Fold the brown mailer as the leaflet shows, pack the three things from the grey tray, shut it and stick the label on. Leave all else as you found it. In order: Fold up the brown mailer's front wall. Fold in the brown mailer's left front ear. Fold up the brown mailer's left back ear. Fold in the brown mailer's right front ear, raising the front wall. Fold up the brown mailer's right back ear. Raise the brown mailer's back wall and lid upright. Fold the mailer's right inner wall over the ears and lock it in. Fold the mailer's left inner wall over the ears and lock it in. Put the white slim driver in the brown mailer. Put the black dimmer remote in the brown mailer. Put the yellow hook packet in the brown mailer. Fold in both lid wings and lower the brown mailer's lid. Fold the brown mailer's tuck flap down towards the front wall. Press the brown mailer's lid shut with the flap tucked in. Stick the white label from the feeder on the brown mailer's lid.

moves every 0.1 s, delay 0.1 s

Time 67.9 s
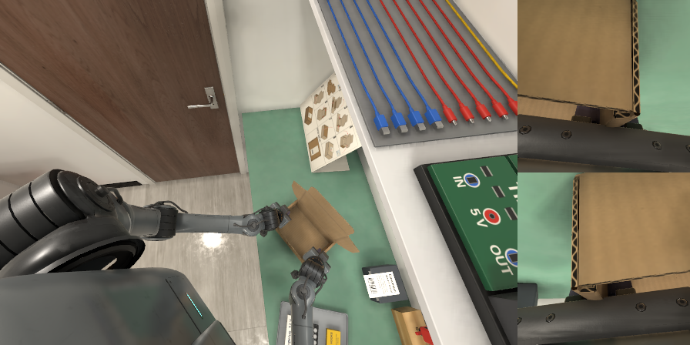C567 R567734260541586531438500579013e524646166 L534733305541585532438500579013e432645278

hold
hold
L498504499501500499505
L498502499
L497497499
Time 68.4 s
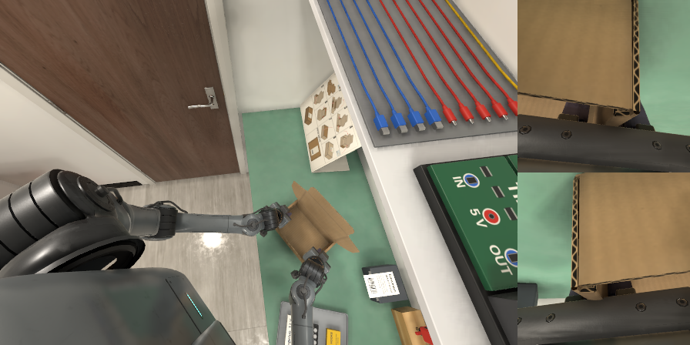C567 R567734260541586531438501579013e524646166 L534733305542585532439501579029e431645278

L496474500500499502500
L494452502498500504508e480496509
L487451505499507508500
R502504501 L479463507501515513505
R502497501 L477474510506523513500
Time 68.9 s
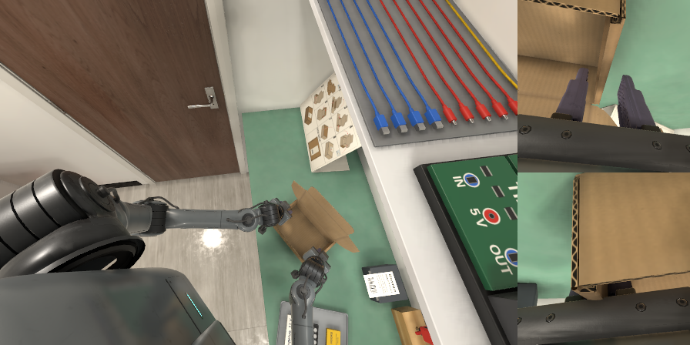C567 R567734260541586531438501579013e525646166 L531717305537588529442498582037e424643282

R502490500 L478481513511529512506
R495491491501503499500 L476485513513531512500
R488497481501505500500 L477487513512532511506
R484500475500506500500e492498482 L476488514512532511500
R484500475500506500500 L477488514512531511505
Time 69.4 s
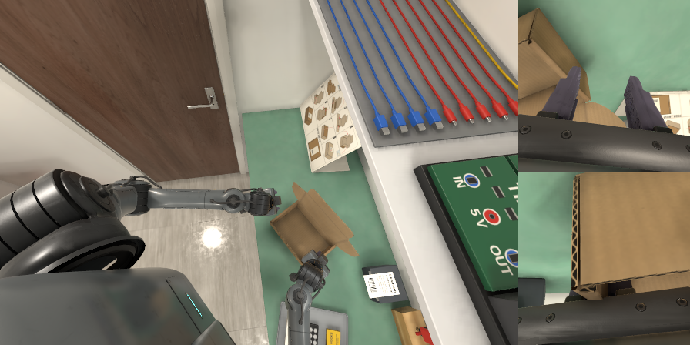C567 R565731256543585531441500581013e522646161 L518706311531591528495472596054e412636295

R485500477500506500500 L478488515512531511500
R485502478500506500500 L478489513511529511500
R491506487500504500500 L486494508507518507500
R498509496
R501508500
